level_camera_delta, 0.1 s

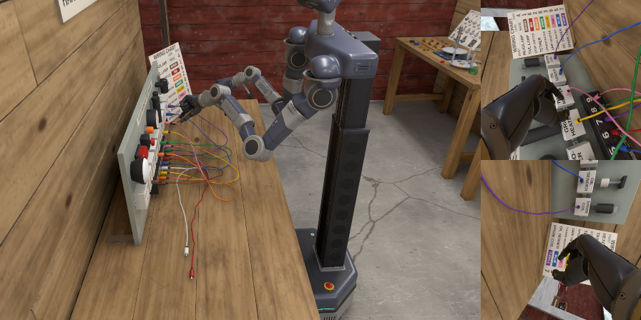R -111 762 1900, -36 64 67, -88 0 -48, 13, tips 15 27 125, 15 66 125, 6 44 74, -10 41 66, -21 40 59. L -254 716 1526, -74 64 -19, 25 1 -97, 13, tips 15 -27 124, 15 -67 125, 6 -44 74, -10 -40 66, -21 -39 59. Base. Camera 1733, 0 52 85, 100 0 0

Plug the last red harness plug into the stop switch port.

R500500500500500500499t500500499i500499500m500500500r500500500l500500499 L511503448499489499499t500499500i500500500m500500499r500500500l500500499 B500500500
